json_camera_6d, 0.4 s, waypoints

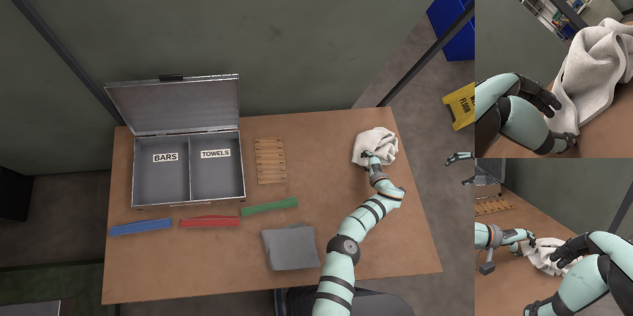R 719 48 890, -50 55 67, -50 -81 29, 60, tips 13 3 105, 18 76 105, 3 76 105. L 509 17 1083, -4 -8 100, 8 99 8, 32, tips 13 -18 105, 18 -63 105, 3 -62 105. Base. Camera 1891, 0 -35 -94
{"right": {"position": [0.719, 0.048, 0.890], "rotation": [-0.707, 0.188, -0.682, -0.500, -0.814, 0.295], "gripper": 0.060, "thumb": [0.013, 0.003, 0.105], "index": [0.018, 0.076, 0.105], "middle": [0.003, 0.076, 0.105]}, "left": {"position": [0.509, 0.017, 1.083], "rotation": [0.996, -0.079, 0.033, 0.076, 0.994, 0.083], "gripper": 0.032, "thumb": [0.013, -0.018, 0.105], "index": [0.018, -0.063, 0.105], "middle": [0.003, -0.062, 0.105]}, "base": [0.000, 0.000, 0.000]}

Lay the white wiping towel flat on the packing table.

{"right": {"position": [0.719, 0.047, 0.891], "rotation": [-0.707, 0.187, -0.682, -0.500, -0.814, 0.295], "gripper": 0.061, "thumb": [0.013, 0.003, 0.105], "index": [0.018, 0.076, 0.105], "middle": [0.003, 0.076, 0.105]}, "left": {"position": [0.509, 0.017, 1.089], "rotation": [0.996, -0.081, 0.031, 0.083, 0.994, -0.069], "gripper": 0.039, "thumb": [0.012, -0.011, 0.105], "index": [0.018, -0.063, 0.105], "middle": [0.003, -0.062, 0.105]}, "base": [0.000, 0.000, 0.000]}
